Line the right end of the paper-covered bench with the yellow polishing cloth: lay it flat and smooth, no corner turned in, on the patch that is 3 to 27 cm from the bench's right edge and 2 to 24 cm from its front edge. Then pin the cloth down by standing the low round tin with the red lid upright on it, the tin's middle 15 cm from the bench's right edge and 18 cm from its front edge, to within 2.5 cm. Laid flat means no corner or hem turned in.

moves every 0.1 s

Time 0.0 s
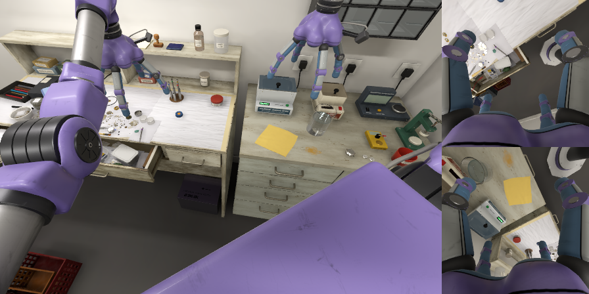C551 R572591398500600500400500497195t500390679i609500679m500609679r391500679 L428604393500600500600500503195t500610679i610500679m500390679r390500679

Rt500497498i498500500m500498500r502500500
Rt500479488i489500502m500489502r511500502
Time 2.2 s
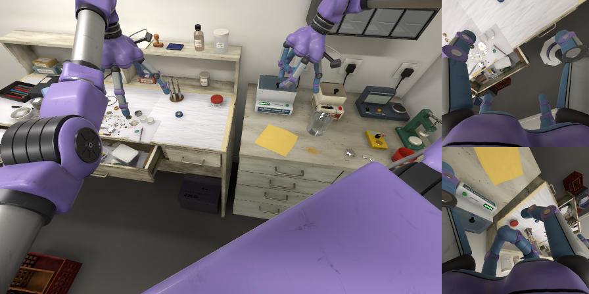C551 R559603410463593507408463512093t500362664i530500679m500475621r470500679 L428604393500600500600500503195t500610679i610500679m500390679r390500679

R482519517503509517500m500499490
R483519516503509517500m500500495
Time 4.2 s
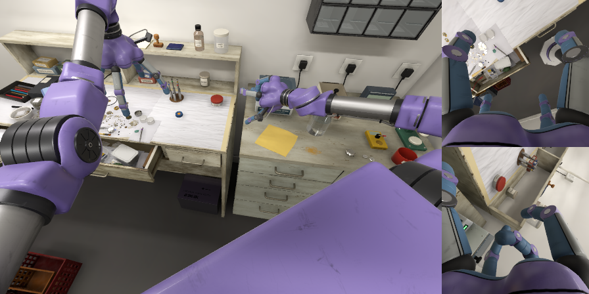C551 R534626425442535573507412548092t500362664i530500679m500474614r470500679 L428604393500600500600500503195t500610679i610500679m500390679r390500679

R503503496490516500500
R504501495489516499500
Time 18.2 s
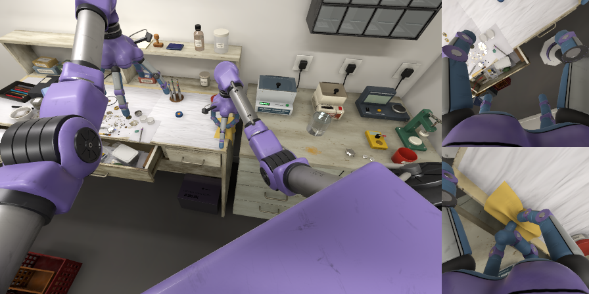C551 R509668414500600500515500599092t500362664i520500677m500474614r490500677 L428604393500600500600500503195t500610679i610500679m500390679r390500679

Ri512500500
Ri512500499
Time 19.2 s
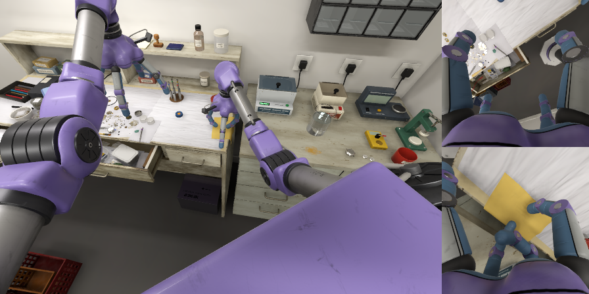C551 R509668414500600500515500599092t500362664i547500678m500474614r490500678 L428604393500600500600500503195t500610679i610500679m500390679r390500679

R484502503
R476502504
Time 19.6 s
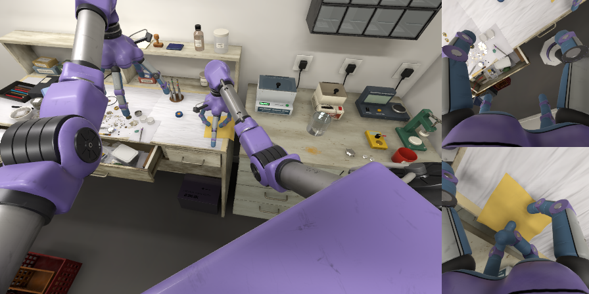C551 R498668416500600500515500599092t500362664i547500678m500474614r489500678 L428604393500600500600500503195t500610679i610500679m500390679r390500679

R469501504
R470501504
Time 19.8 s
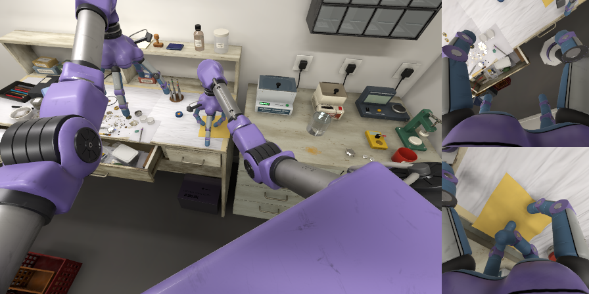C551 R492668417500600500515500599092t500362664i547500678m500474614r489500678 L428604393500600500600500503195t500610679i610500679m500390679r390500679

R470502504
R470501504
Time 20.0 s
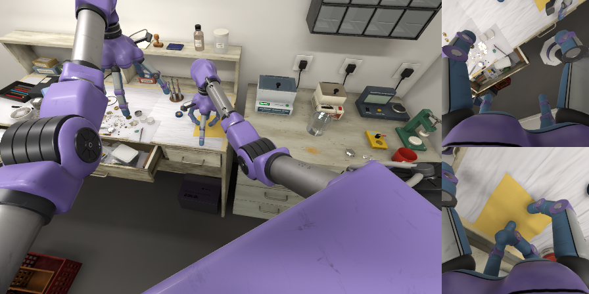C551 R486668418500600500515500599092t500362664i547500678m500474614r489500678 L428604393500600500600500503195t500610679i610500679m500390679r390500679

R470501504
R474501504
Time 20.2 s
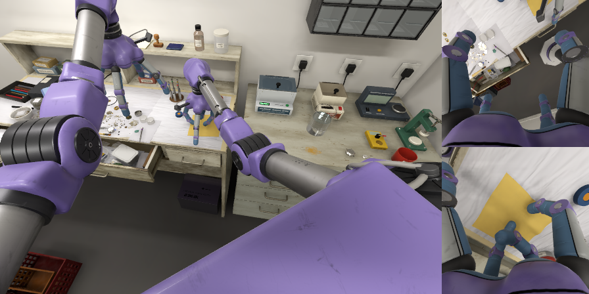C551 R479668419500600499515501599092t500362664i547500678m500474614r489500678 L428604393500600500600500503195t500610679i610500679m500390679r390500679

R479501503
R488501502
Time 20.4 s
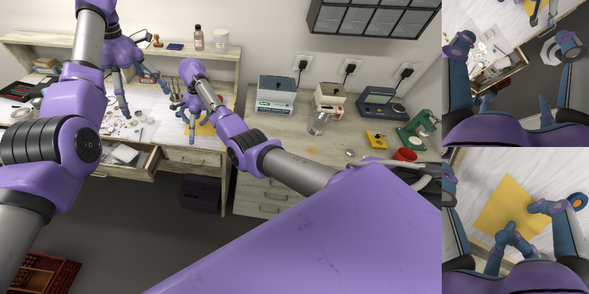C551 R476668420500600500515500599092t500362664i547500678m500474614r489500678 L428604393500600500600500503195t500610679i610500679m500390679r390500679

hold
hold
hold
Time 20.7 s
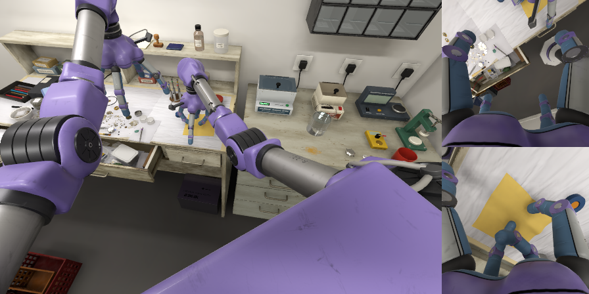C551 R475668420500600500515500599092t500362664i547500678m500474614r489500678 L428604393500600500600500503195t500610679i610500679m500390679r390500679

R501490502
R504480505501499500500
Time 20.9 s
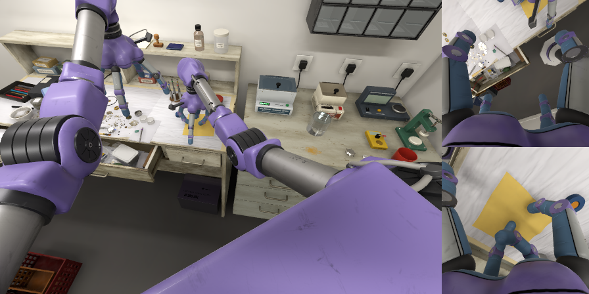C551 R475666420500600500515500599092t500362664i549500678m500474614r488500678 L428604393500600500600500503195t500610679i610500679m500390679r390500679

R512475515504495500500
R520477524507490500500
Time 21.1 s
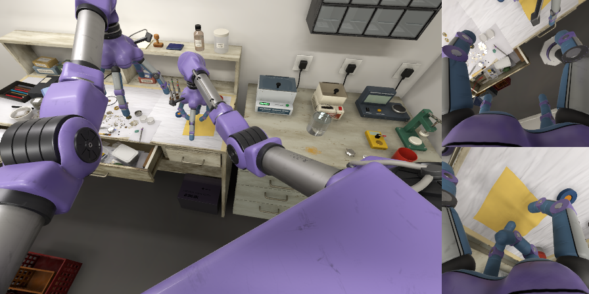C551 R477661423500600503512497599092t500362664i549500679m500474614r488500679 L428604393500600500600500503195t500610679i610500679m500390679r390500679

R526480532510487501500
R529483536511487501500
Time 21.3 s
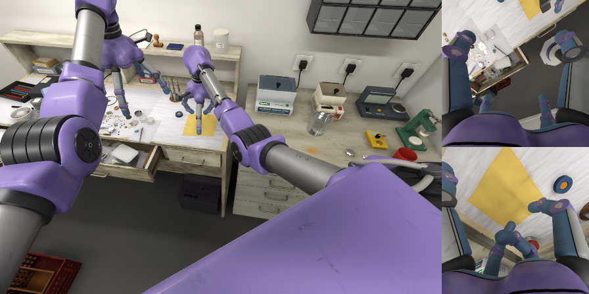C551 R483656430499600510502490600092t500362664i549500679m500474614r488500679 L428604393500600500600500503195t500610679i610500679m500390679r390500679

R530485537511487501500
R529485537512486501500
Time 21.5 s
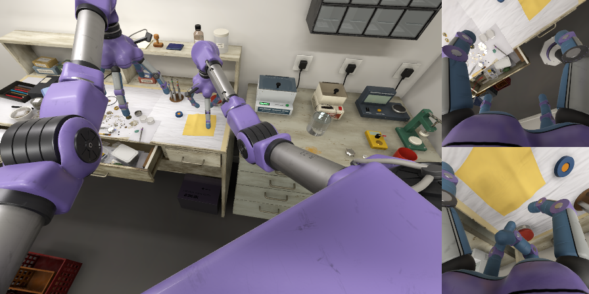C551 R487654436497599515495485599092t500362664i549500679m500474614r488500679 L428604393500600500600500503195t500610679i610500679m500390679r390500679

R529485535512486500500
R527486533511488500500
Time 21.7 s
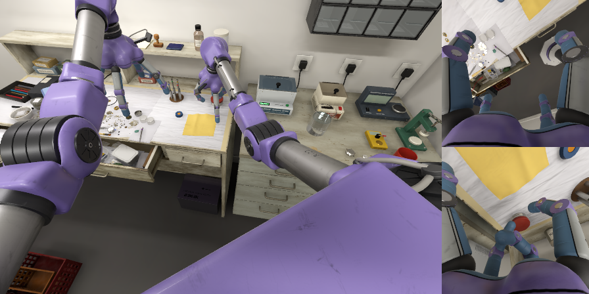C551 R495650446494597525482474595092t500362664i549500679m500474614r488500679 L428604393500600500600500503195t500610679i610500679m500390679r390500679

R520489526508491501500
R514493517506494501500
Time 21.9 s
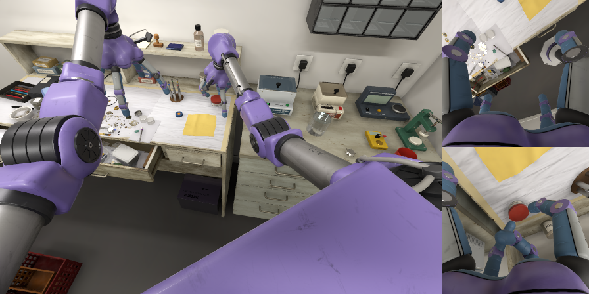C551 R500647452492595530476469592092t500362664i549500679m500474614r488500679 L428604393500600500600500503195t500610679i610500679m500390679r390500679

R507496509
R502499503501499500500
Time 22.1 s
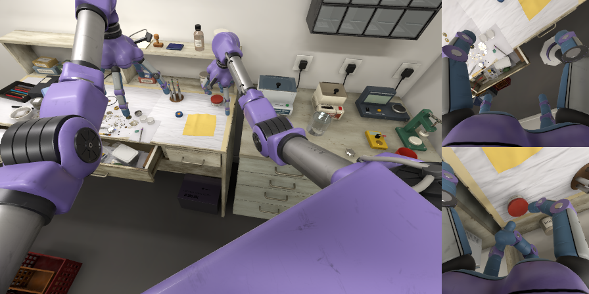C551 R502646455491594532473466590092t500362664i549500679m500474614r488500679 L428604393500600500600500503195t500610679i610500679m500390679r390500679

hold
hold
